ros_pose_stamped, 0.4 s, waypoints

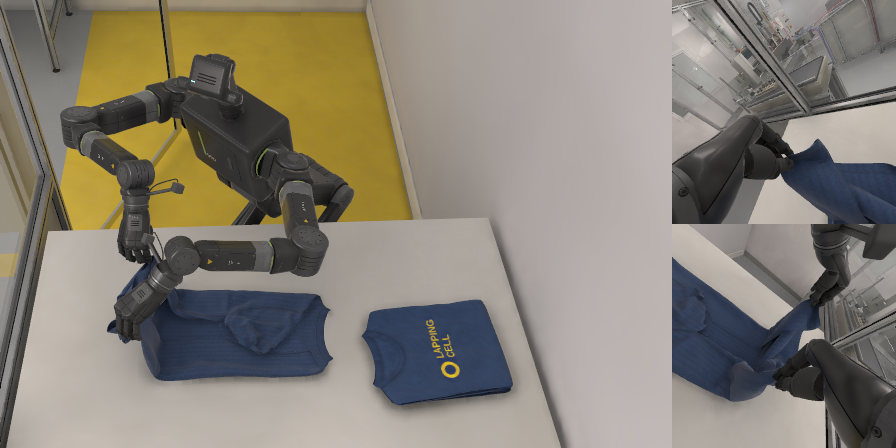R 499 134 983, 1 0 -100, 74 67 1, 0, tips 15 46 125, 23 51 126, 7 45 124, -13 47 122, -28 49 109. L 673 289 1025, 25 -4 -97, -96 12 -25, 0, tips 14 -39 126, 21 -54 127, 1 -53 127, -13 -47 122, -28 -49 109. Base. Camera 1119 1140 2465, -53 -37 -76, -64 76 8
right_pose: {position: {x: 0.4992, y: 0.1336, z: 0.9834}, orientation: {x: 0.404, y: 0.915, z: 0.003, w: 0.003}}
right_gripper: {position: 0.0000}
right_thumb: {thumb_x: 0.0153, thumb_y: 0.0460, thumb_z: 0.1247}
right_index: {index_x: 0.0234, index_y: 0.0512, index_z: 0.1260}
right_middle: {middle_x: 0.0067, middle_y: 0.0453, middle_z: 0.1239}
right_ring: {ring_x: -0.0129, ring_y: 0.0473, ring_z: 0.1221}
right_little: {little_x: -0.0277, little_y: 0.0493, little_z: 0.1094}
left_pose: {position: {x: 0.6733, y: 0.2886, z: 1.0248}, orientation: {x: -0.655, y: 0.745, z: -0.097, w: 0.082}}
left_gripper: {position: 0.0000}
left_thumb: {thumb_x: 0.0140, thumb_y: -0.0393, thumb_z: 0.1257}
left_index: {index_x: 0.0211, index_y: -0.0543, index_z: 0.1268}
left_middle: {middle_x: 0.0008, middle_y: -0.0531, middle_z: 0.1269}
left_ring: {ring_x: -0.0126, ring_y: -0.0472, ring_z: 0.1217}
left_little: {little_x: -0.0280, little_y: -0.0491, little_z: 0.1092}
base: {forward: 0.0000, left: 0.0000, turn_left: 0.000}

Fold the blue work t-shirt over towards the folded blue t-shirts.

right_pose: {position: {x: 0.4600, y: 0.1695, z: 1.0164}, orientation: {x: 0.372, y: 0.928, z: 0.018, w: 0.005}}
right_thumb: {thumb_x: 0.0200, thumb_y: 0.0809, thumb_z: 0.1064}
right_index: {index_x: 0.0181, index_y: 0.0283, index_z: 0.1155}
right_middle: {middle_x: 0.0046, middle_y: 0.0393, middle_z: 0.1200}
right_ring: {ring_x: -0.0129, ring_y: 0.0481, ring_z: 0.1221}
right_little: {little_x: -0.0276, little_y: 0.0500, little_z: 0.1094}
left_pose: {position: {x: 0.6312, y: 0.3316, z: 1.0620}, orientation: {x: -0.644, y: 0.749, z: -0.123, w: 0.100}}
left_thumb: {thumb_x: 0.0194, thumb_y: -0.0774, thumb_z: 0.1058}
left_index: {index_x: 0.0190, index_y: -0.0310, index_z: 0.1164}
left_middle: {middle_x: 0.0046, middle_y: -0.0405, middle_z: 0.1202}
left_ring: {ring_x: -0.0126, ring_y: -0.0471, ring_z: 0.1217}
left_little: {little_x: -0.0279, little_y: -0.0498, little_z: 0.1092}
